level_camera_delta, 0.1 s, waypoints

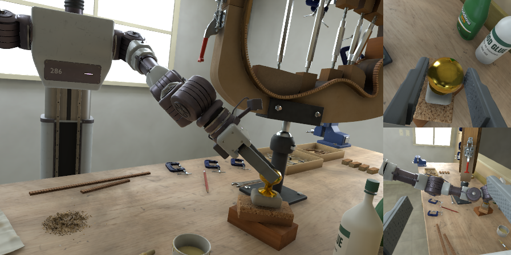R -439 -152 659, 92 7 38, 38 -34 -86, 104. L 191 194 566, 80 60 -10, -13 0 -99, 47. Camera 326, 2 20 98, 99 -12 0

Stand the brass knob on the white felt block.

R500500499 L500500500501501501527
